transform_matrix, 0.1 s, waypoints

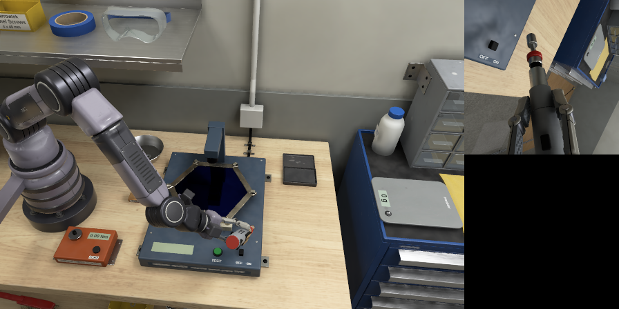R 563 -185 202, 69 28 -67, 40 63 67, 27. Camera 594 -647 887, -7 72 -69, 100 10 0
matrix: -0.608 0.395 0.688 0.563 0.727 0.626 0.283 -0.185 -0.319 0.672 -0.668 0.202; gripper: 0.027

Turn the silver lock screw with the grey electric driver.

matrix: -0.689 0.277 0.669 0.552 0.592 0.747 0.301 -0.181 -0.417 0.604 -0.679 0.209; gripper: 0.000
